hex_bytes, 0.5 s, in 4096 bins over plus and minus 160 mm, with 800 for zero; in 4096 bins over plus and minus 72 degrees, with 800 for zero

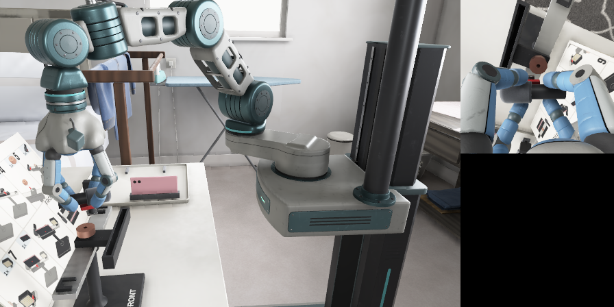R -262 289 539, 0 100 0, -96 0 28, 36, tips 0 -30 157, 24 0 156, 0 25 156, -32 0 157. Base. Camera 533, 1 35 94, 100 -2 0

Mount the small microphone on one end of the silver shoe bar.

C5C5128597FA8049A8DEA80080080080080080080D804801800800800800800800
